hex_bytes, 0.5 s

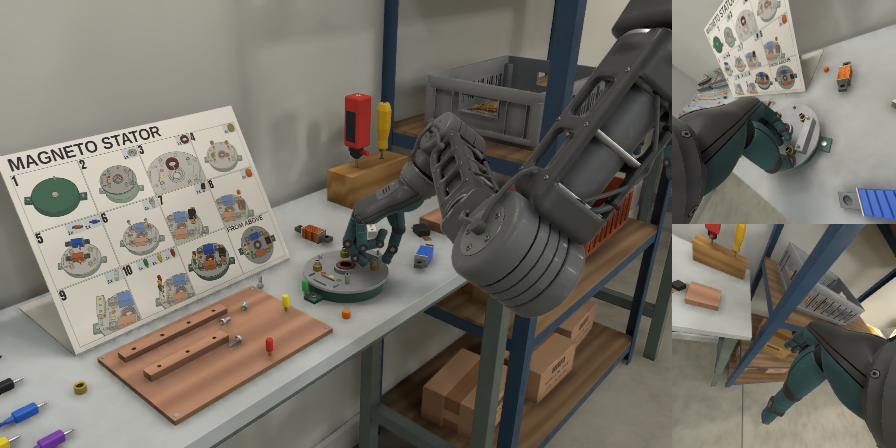R 541 360 1070, 0 100 0, -28 0 96, 96, tips 15 -12 123, 21 106 124, 4 106 125, -13 107 122. L 66 480 940, -2 100 0, 100 2 4, 23, tips 15 -27 125, 24 -66 125, 6 -66 125, -10 -40 66. Base. Camera 529, 0 41 91, 100 -1 0

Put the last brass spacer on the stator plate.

80080080080080080000080080080080080080080080080080080080058945971280180B8B3C18800800800800800800800800800800800800800800800
